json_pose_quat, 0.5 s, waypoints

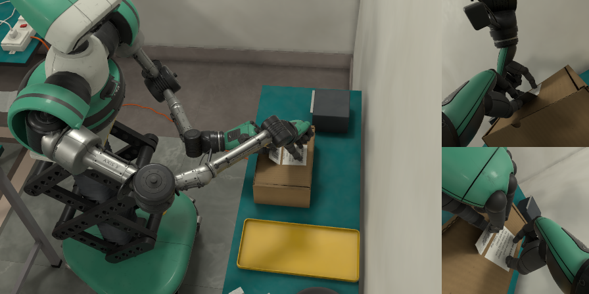R 629 6 100, 34 0 -94, -1 100 0, 18, tips 14 23 124, 15 68 125, 7 44 74, -10 40 66, -21 39 59. L 551 -1 105, 75 21 -63, -62 -9 -78, 0, tips 16 -42 124, 17 -53 125, 6 -45 63, -10 -43 55, -22 -42 50. Base. Camera 683 -970 1236, -18 64 -75, 98 18 -9
{"right": {"position": [0.629, 0.006, 0.100], "rotation": [0.174, -0.003, 0.985, 0.001], "gripper": 0.018, "thumb": [0.014, 0.023, 0.124], "index": [0.015, 0.068, 0.125], "middle": [0.007, 0.044, 0.074], "ring": [-0.010, 0.040, 0.066], "little": [-0.021, 0.039, 0.059]}, "left": {"position": [0.551, -0.001, 0.105], "rotation": [0.355, -0.696, 0.573, -0.245], "gripper": 0.000, "thumb": [0.016, -0.042, 0.124], "index": [0.017, -0.053, 0.125], "middle": [0.006, -0.045, 0.063], "ring": [-0.010, -0.043, 0.055], "little": [-0.022, -0.042, 0.050]}, "base": [0.000, 0.000, 0.000]}

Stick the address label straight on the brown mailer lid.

{"right": {"position": [0.610, 0.005, 0.090], "rotation": [0.170, -0.004, 0.985, 0.000], "gripper": 0.017, "thumb": [0.016, 0.025, 0.125], "index": [0.016, 0.070, 0.126], "middle": [0.006, 0.043, 0.074]}, "left": {"position": [0.554, -0.001, 0.108], "rotation": [0.355, -0.697, 0.573, -0.246], "thumb": [0.016, -0.040, 0.124], "index": [0.017, -0.055, 0.125], "ring": [-0.010, -0.044, 0.055], "little": [-0.021, -0.041, 0.051]}}
